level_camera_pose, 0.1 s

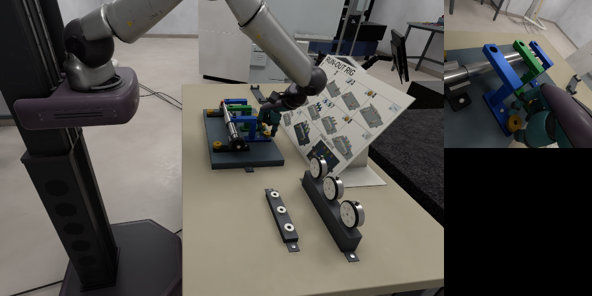R 168 417 742, -1 100 -1, -54 0 84, 3, tips 2 34 124, 28 60 125, 7 44 75, -9 40 67, -21 39 60. Base. Camera 1331, 2 55 84, 100 -4 0
R542604436499600499446500584003t500500500i500500500m500500500r500500500l500500500 B500500500

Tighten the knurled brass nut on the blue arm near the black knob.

R542604435499600499446500584000t514512498i493487494m500500501
